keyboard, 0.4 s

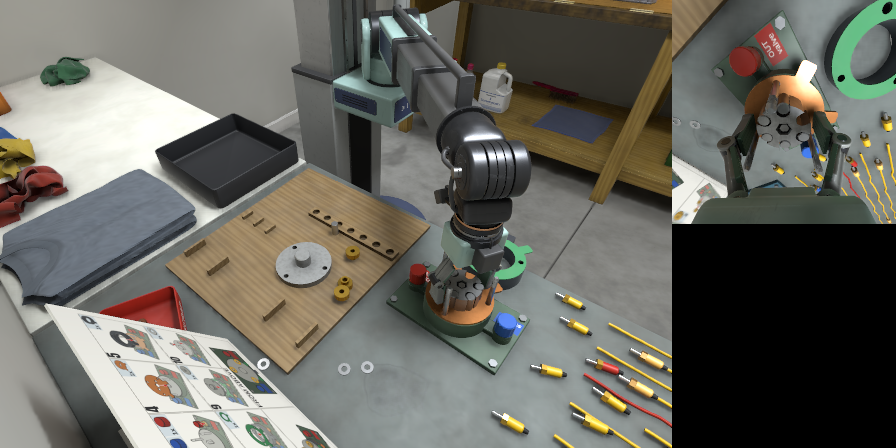R 168 511 392, 0 100 0, 95 0 30, 72. Camera 581, -4 68 74, 100 6 0

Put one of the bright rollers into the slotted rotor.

> r22
